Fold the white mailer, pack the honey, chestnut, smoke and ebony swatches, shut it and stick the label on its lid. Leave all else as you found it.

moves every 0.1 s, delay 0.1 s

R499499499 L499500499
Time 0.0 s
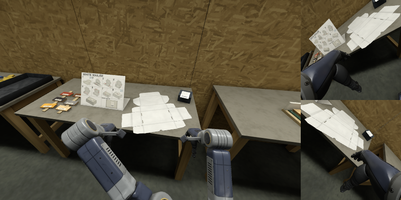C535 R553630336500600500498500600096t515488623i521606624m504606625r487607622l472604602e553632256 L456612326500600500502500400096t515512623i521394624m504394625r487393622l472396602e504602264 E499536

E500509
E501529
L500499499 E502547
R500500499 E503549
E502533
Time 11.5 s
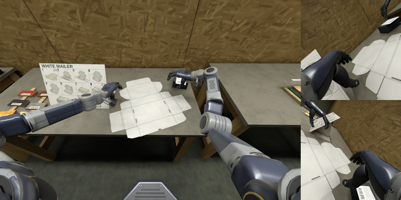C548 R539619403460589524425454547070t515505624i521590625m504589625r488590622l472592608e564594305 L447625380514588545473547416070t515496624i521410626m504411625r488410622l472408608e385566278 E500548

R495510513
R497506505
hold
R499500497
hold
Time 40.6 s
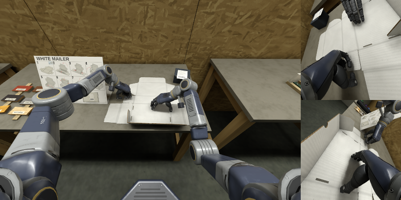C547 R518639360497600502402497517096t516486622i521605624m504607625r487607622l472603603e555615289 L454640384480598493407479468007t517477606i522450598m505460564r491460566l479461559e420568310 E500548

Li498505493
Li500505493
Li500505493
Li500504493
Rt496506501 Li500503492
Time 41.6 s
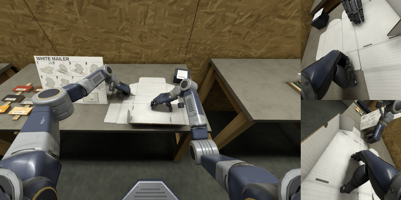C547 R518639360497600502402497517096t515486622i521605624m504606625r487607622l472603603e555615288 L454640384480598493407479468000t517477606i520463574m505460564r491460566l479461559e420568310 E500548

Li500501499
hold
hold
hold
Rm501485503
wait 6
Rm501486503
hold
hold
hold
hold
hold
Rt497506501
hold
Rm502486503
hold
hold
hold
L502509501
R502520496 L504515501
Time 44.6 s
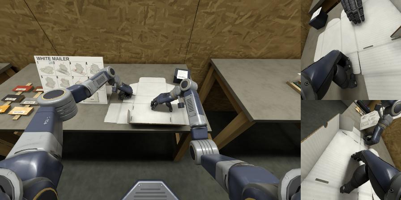C547 R518639361497600502402496517096t516486622i521605624m504606625r487607622l472603603e555615288 L458641384480598493408479468002t516480608i520465572m505460564r491460566l479461559e423569311 E500548

Rt497507501 L519478499e501485504
L523480499t501496498
L527484499
Rm501486503 L530489499500500498500
L532494499500500496500
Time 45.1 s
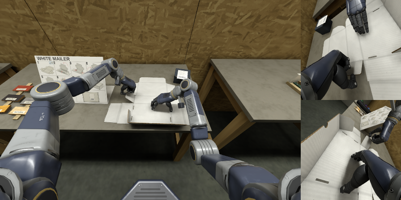C547 R518639361497600502402497517096t515486622i521605624m504606625r487607622l472603603e555615289 L465629385480598494408479468003t516481608i520465572m505460564r491460566l479461559e423562313 E500548

Rm501486503 L532500499501500494500
L529505499502500492500
L524509500503500490500
L521510501504500489500e494514496
L522510501504500488500e496514496
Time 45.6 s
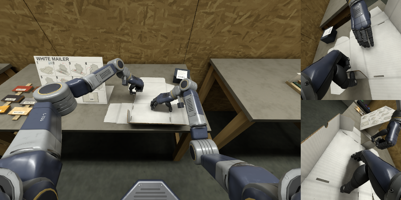C547 R518638361497600502401497517096t515487622i521605624m504607625r487607622l472603603e555615289 L480628384493600498406493468000t517476606i520465572m505460564r491460566l479461559e423564313 E500548

Rm501485503 L522509500503500489500
L520513499503500490500
L517517500503500491500
L512521500503500493500
L509522500502500494500
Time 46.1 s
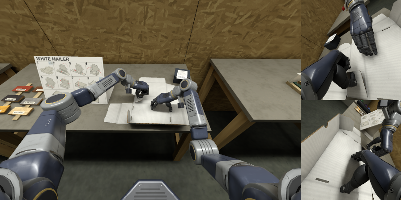C547 R518639361497600502402497517096t516487622i521605624m504607625r487607622l472603603e555615289 L491635384512599504406513468000t517477607i520465572m505460564r491460566l479461559e424573310 E500548

L505514500
L502505501
L501501501
L499499501
L493488501499500503500
L485475501498500505500e488478502
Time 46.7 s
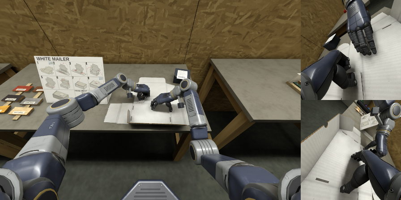C547 R518639361497600502402497517096t516487622i521605624m504607625r487607622l472603603e555615289 L493639384516599506407517468000t517476606i520465572m505460564r491460566l479461559e425579309 E500548

L478472501499500504500e483477500
Rm500485503 L474474501499500502500e482482497
L471471500
Rm501484503 L469469497
L463481491499500504500
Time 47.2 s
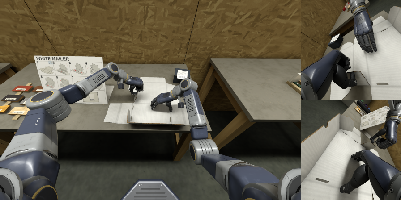C547 R518638360497600502401497517096t516487622i521605624m504607625r487607622l472603603e555615289 L480624384510599504406511468000t517476607i520465572m505460564r491460566l479461559e416568308 E500548

L457497486497500509500e477486489
L454504485496500511500e479486488
Rm501484502 L455506483496500511500e479489486
L459514480496502510500e481496485
Rt496506501 L463522477497504509500e482500485
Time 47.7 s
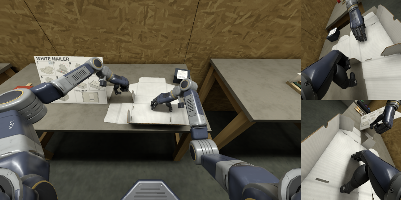C547 R518638361497600502402497517096t516487622i521605624m504607625r487607622l472603603e555615289 L456620376496600500406496467000t517476607i520465572m505460564r491460566l479461559e403561301 E500548

L465525475497505508500e482502483
L467527474497505507500e483506482
Rm501485503 L472532477498503506500e486511483
L478534480499502504500e489512486
L488522488
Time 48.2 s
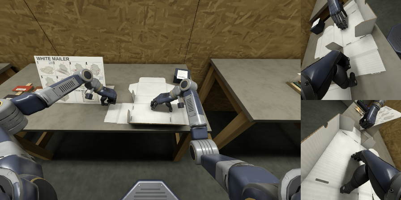C547 R518639361497600502402497517096t515486621i521605624m504606625r487607622l472603603e555615289 L436635362481598496405481475000t517476607i520465572m505460564r491460566l479461559e393564291 E500548

L497507497
Rm501485504
hold
hold
Rm501485503
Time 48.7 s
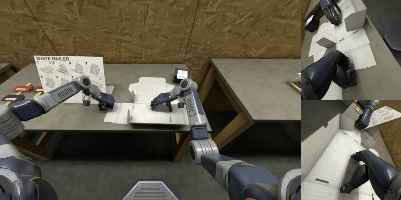C547 R518638361497600502402496517096t515486622i521605624m504606625r487607622l472603603e555615289 L433640358480598496405480476000t517476607i520465572m505460564r491460566l479461559e391566289 E500548

hold
hold
hold
hold
Rm501486503
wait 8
Rm501486502
hold
L501502501
Rt497507501 L502508501
L504514501
L509511501
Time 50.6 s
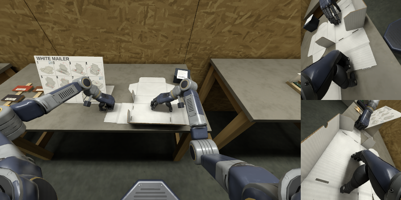C547 R518638361497600502402497517096t515486622i521605624m504606625r487607622l472603603e555615289 L433642359480598495405480476000t517476607i520465572m505460564r491460566l479461559e392567289 E500548

Rm501486503 L514503500
L514491500
L514481500
L517476500e500485503
L521476499e502483506
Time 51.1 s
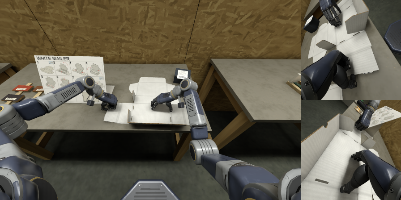C547 R518638361497600502401497517096t515487622i521605624m504605625r487607622l472603603e556615289 L438639359479598496405479476003t515480609i520465572m505460564r491460566l479461559e393566290 E500548

Rt497506501m501488504 L526479499
L530483499
L533488499500500497500
Rm501489503 L535495499500501494500
L534502499501501491500e503511502
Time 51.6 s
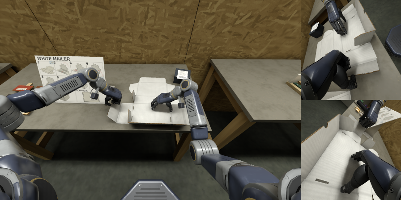C547 R518639361497600503402496517096t514487622i521605624m503605626r487607622l472603603e556615289 L448627359481598497405481476004t515481608i520465572m505460564r491460566l479461559e394559293 E500548

Rt499505501 L528507499502500489500e499516497
L502508501501499491500e493515490
L475506502e489510486
Rm501488502 L465504502501500495500e487511482
L465505501502501492500e488515481
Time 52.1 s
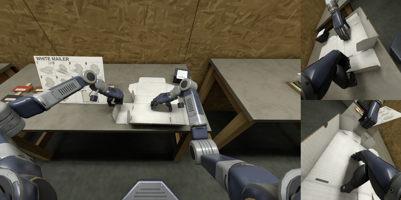C547 R518638361497600502401497517096t515488622i521605624m504606626r487607622l472603603e555615289 L449628358494600499403494476000t517476607i520465572m505460564r491460566l479461559e392564290 E500548

L467498500502502489500
L470488499503504485500
Rt498505501 L474481496503506484500
L478477494502508484500
L481475494502509485500e500502499
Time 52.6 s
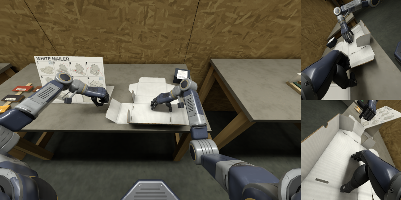C547 R518639361497600502401497517096t515488622i521605624m504606625r487607622l472603603e555615289 L433623357520598503404520483000t517476607i520465572m505460564r491460566l479461559e387573280 E500548

L482476495502508485500e501499503
L489484497501505491500
L498495500500502497500
hold
Rm501490502
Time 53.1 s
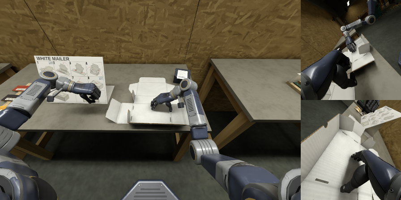C547 R518639361497600502402497517096t515488622i521605624m504606625r487607622l472603603e555615289 L427614355538592504408538494000t517476607i520465572m505460564r491460566l479461559e387573280 E500548

L501501500
hold
Rm500490503
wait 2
Lt500501502i500501506m500500501
L501500501t501506509i500497528m500502513
Lt501519517i502469551m500487543
Rm501490503 Lt502529515i503442546m500453557
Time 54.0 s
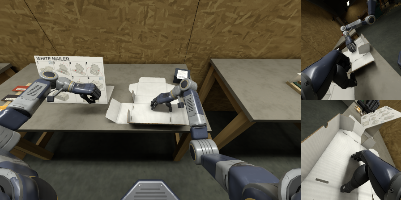C547 R518639361497600502401497517096t515488622i521605624m504606625r487607622l472603603e555615289 L427614355538593503408538494000t517478610i520467582m505461568r491460566l479461559e387573280 E500548

Lt499527507i503438522m501442544
Lt497516500i502458500m501453517
Lt497507498i501481496m501474501
Lm500486499
hold
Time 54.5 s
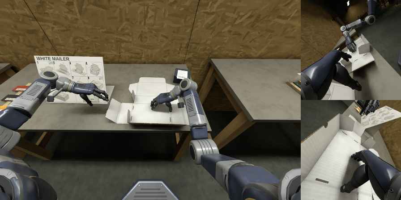C547 R518639361497600502401497517096t515488622i521605624m504606625r487607622l472603603e555615289 L427614355538593503408538494096t516510624i524397625m506401626r491460566l479461559e387573280 E500548

Lm500497500
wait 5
Rm501491504
hold
hold
hold
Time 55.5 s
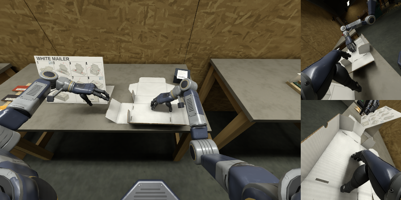C547 R518638361497600502401497517096t515488622i521605624m504606626r487607622l472603603e555615289 L427614355538593503408538494096t515512623i524394624m506394625r491460566l479461559e387573280 E500548

Rm500491502
hold
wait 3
L503502501t500489501i500511501m500507500
Rt499505501m501491502 L504504501500500499500t500484501i500516501m500512500
L504505501t500486500i500514500m500512500
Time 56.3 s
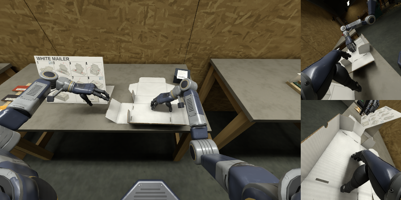C547 R518638361497600502401497517096t515488622i521605624m504606626r487607622l472603603e555615289 L428615355538593503408538494096t515509624i524397625m506395625r491460566l479461559e387574280 E500548

L504505501499500499500t500488500i500512500m500512500
L504504500500500499500t500486500i500513500m500512500
Rt499505501 L504504500500500499500t500486500i500513500m500512500
L504504500500500499500t500488500i500512500m500512500
L505505501500500498500t500491500i500512500m500512500
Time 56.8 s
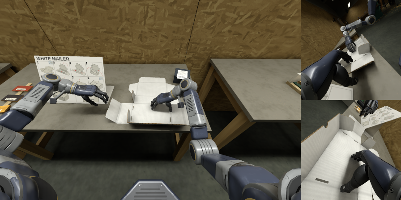C547 R518639361497600502401497517096t515488622i521605624m504606625r487607622l472603603e555615289 L429617355540592503409540494052t515486624i524421625m506416625r491460566l479461559e388576280 E500548

L504505501t500492500i500504500m500512500
Rm500492503 L504504501500500499500t500498500i500504500m500505500
L504504500500500499500t500498500i500502500m500505500
L504505500500500499500i500501500m500501500
L504505501500500499500t500491498i499504499m500505499r500500498l500500499
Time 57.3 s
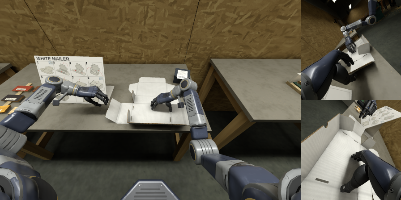C547 R518639361497600502401497517096t515488622i521605624m504606625r487607622l472603603e555615289 L431619354542590503410543494031t515476624i524432625m506430625r491460566l479461559e389578280 E500548

L504504501500500498500t500498500i500501500m500501500r499500500l500500501
L504504500t500493499i500504500m500504499r499500499l500500499
L504505500500500499500t500503501i500498501m500499501r500500501l500500501
L504505501500500499500i500499500
L504505501500500499500
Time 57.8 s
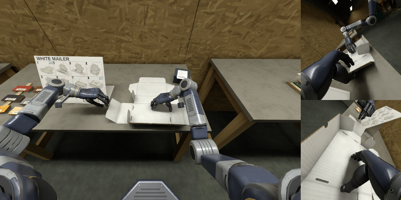C547 R518639361497600502401497517096t515488622i521605624m504606625r487607622l472603603e555615289 L433622354545589503411545494021t515470624i523435625m506434625r490460565l479461559e390580280 E500548

L504504500500500499500
L504504500500500499500
L503503501
hold
hold
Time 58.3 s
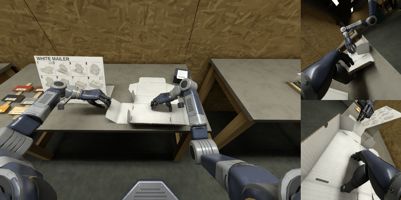C547 R518639361497600502401497517096t515488622i521605624m504606625r487607622l472603603e555615289 L434624354547588504412547494026t515474624i523433625m506432626r490460566l479461560e391582280 E500548

hold
hold
hold
L502500501
hold
hold
hold
Rm501492503
hold
Rm501492502
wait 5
L508507500t500495500i500504500m500506500
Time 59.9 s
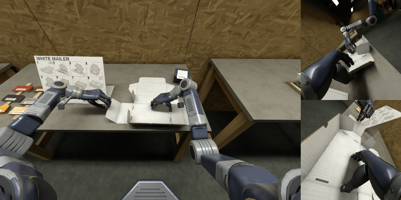C547 R518639361498600502401497517096t515488622i521605624m504606625r487607622l472603603e555615289 L435624354547588504412547494026t515474624i523433625m506432626r490460566l479461560e391582280 E500548

L514514500e503506500
L516518500t500495500i500504500m500506499e504507501
Rm501492503 L515516501t500496500i500504500m500506499e504506501
L510510501t500496500i500504500m500505500e503505501
L504503500t500496500i500504500m500505500
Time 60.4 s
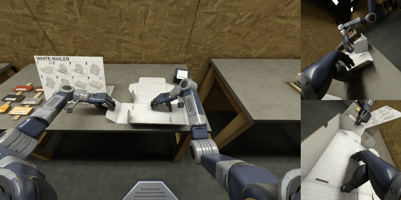C547 R518639361498600502401497517096t515488622i521605624m504606625r487607622l472603603e555615289 L441631354547588503412547494013t515468624i523439625m506441625r490460566l479461560e392585280 E500548

Rm500492503 Lt500496500i500505500m500505500
Lt500495500i500505500m500505500
Lt500495500i500505500m500505500
Lt499500500i500505500m500501500
Lt500497499i500501500m500501499
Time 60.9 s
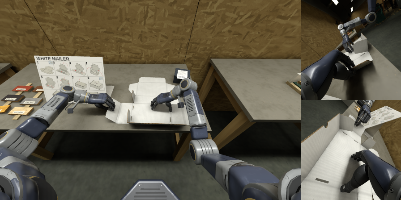C547 R518638361497600502401497517096t515488622i521605624m504606625r487607622l472603603e555615289 L441631354547588504412547494002t515463625i524446625m506447626r490460566l479461560e393586280 E500548

Lt501489496i499503498m500505497r500500499l500500499
Lt502480493i498506497m499509496r500500497l501500497
Lt502476490i498509496m499512494
Lt502478491r500500497l501499497
Lr500500497l501500497
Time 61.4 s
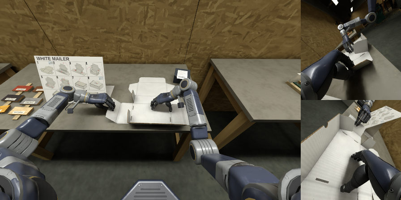C547 R518638361497600502401497517096t515488622i521605624m504606625r487607622l472603603e555615289 L441631354547588504412547494000t515461624i523448625m506447626r490460563l479461557e392586280 E500548

Lr500500497
Lr500500497l500500498
hold
L502497501499500501500m498512493r500499497l500499498
L506485502499500506500
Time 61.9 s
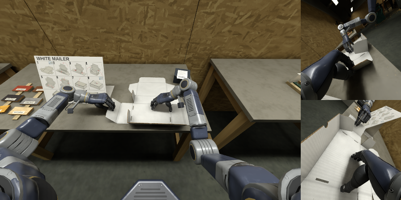C547 R518638361497600502401497517096t515488622i521605624m504606625r487607622l472603603e555615289 L441631354547588504412547494000t515461624i523448625m507447625r491460559l479461554e393586280 E500548

L511475502499500510500
L516474502499500513500r499499499l500499499
L521475502499500514500e494471508
Rt500504501 L524476502499499514500e496467511
Rm501492503 L525478502499499515500r500499499l500499499
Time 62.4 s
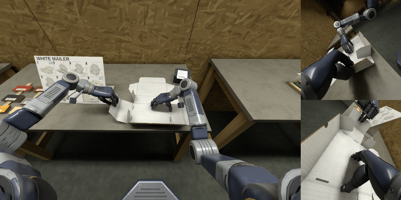C547 R518639361497600502401497517096t515488622i521605624m504606625r487607622l472603603e555615289 L449619354527596501404527494000t515460624i523448625m505447625r490459557l479459552e389576282 E500548

L527481501499500516500
L529484501499500517500
L529488502499500517500
Re500503495 L528491502499500517500e521466524
L527493501499499517500
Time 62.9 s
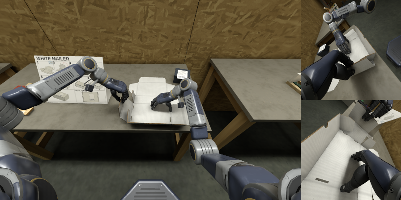C547 R518638361497600502401497517096t515488622i521605624m504606625r487607622l472603603e555615289 L462611354496600499400496494000t515460624i523448625m505447625r490458556l478458551e393558293 E500548

L528495501500499517500
L531498502500500517500
L523500502499500512500
L495500502500500499500e496499497
L469502503501500487500e467513477
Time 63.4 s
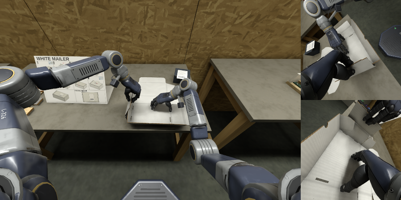C547 R518638361497600502401497517096t516489622i521605624m504607626r487607622l472603603e554615289 L473609354470595497405470494000t515460624i523448625m505447625r490458556l478458551e408545305 E500548

L458508503501499482500
Rt499504500 L463511503501499483500
L480507503
Rm501492502 L495502502501500497500
Rt499504501
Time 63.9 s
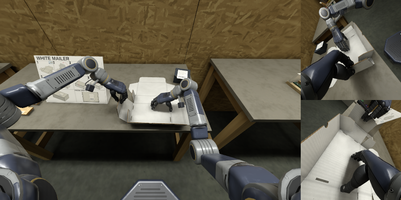C547 R518638361497600502401497517096t515488622i521605624m504607626r487607622l472603603e555615289 L458612354493600499400493493000t515460624i523448625m505447625r490458556l478458551e394555293 E500548

R502520496
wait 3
Lt501489496i499505498m500508496r500499500
Lt500499500i500501500m500501500r500500499
Lt500501500i500499500m500499500r500501500
L500501502t500502500i500497500m500497500r500501500
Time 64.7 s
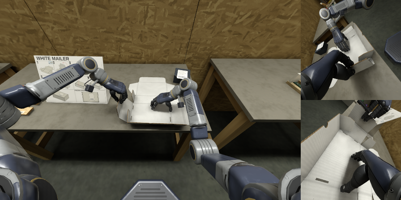C547 R518638361497600502401497517096t515488622i521605624m504607625r487607622l472603603e555615289 L458612354493600500400493493000t515461624i524448625m505446626r490458556l478458551e393556293 E500548

Lt500503500i500496500m500496500
Lt500507499i500492500m500492499r500500502l500501501
Lt500515500i500485501m500485500r500501506l500502504
Lt500515500i500484501m501484500r500501504l500501503
Lt500511500i500488500r500501503l501501505
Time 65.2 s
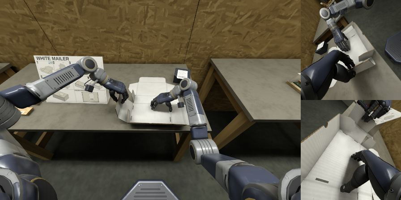C547 R518638361497600502401497517096t515488622i521605624m504607625r487607622l472603603e555615289 L458612354493600500400493493017t515470624i524438625m505437625r490459558l478459552e393556292 E500548

Li500494500r500500502l501501504
Lr500500502l501501504
Lr500500502
Lr500500502l500500502
Lr500500502
L501494501r500500502
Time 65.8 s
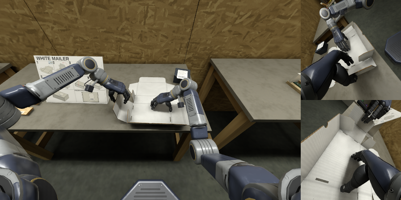C547 R518638361497600502401497517096t515488622i521605624m504607625r487607622l472603603e555615289 L458612354494600500400494493040t515481624i524426626m506425626r490460564l479461559e393556292 E500548

L501482501499500500500e500490500
Re500500495 L505475501499499499500e501486500
L513477501500497498500e501487500
Rm500492503 L523487500500494497500
L533499502500492496500
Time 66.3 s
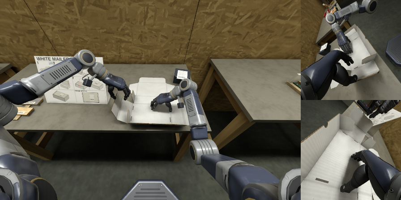C547 R518638361497600502401497517096t515488622i521605624m504606625r487607622l472603603e555615289 L460604355495600499401495491040t515481624i524426626m506425625r490460566l479461560e394551293 E500548

L531505502500492496500
L517504501
hold
hold
Rm501491503 L500501500
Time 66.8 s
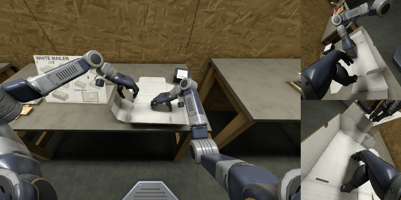C547 R518638361497600502401497517096t515489622i521605624m504607625r487607622l472603603e555614289 L471603355500600499402500481040t515481624i524426626m506425625r490460566l479461560e396552295 E500548

hold
hold
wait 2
Lt500502501i500495500m500499500
Lt500516501i500480498m500489499r499500503l500500502
Lt498534497i499466494m500475498r498488532l500499518
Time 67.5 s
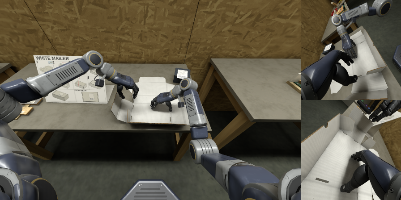C547 R518638361497600502401497517096t515489622i521605624m504607625r487607622l472603603e555614289 L471603355500600499402500481044t515483625i524423626m506425625r490460566l479461560e396552295 E500548

Rm500491502 Lt499543488i498458487m499458490r495453549l496477542
Lt500538482i497465484m498456483r497417534l490436537
Lt500523486r499426509l488418505
Lt501511491i499490493r501455490l493442486
Lr501483491l499474481
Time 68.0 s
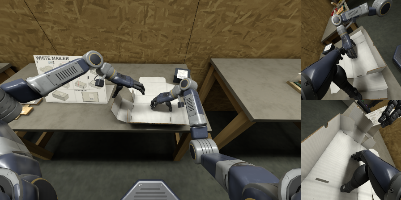C547 R518638361497600502401497517096t515488622i521605624m504607625r487607622l472603603e555614289 L471603355500600499402500481096t513532611i521373609m504372609r487380611l468389598e396552295 E500548

Lt501502497l502492490
Rm501491503
hold
R502519496t499509504i500498501m501491502r500498500l500498501 Lt500498502i500503503m500502502r500502502l501501502
R502502496t500520503i500489501m500487500r500489500l500491504 Lt500491508i500512509m500511509r500511509l502508510
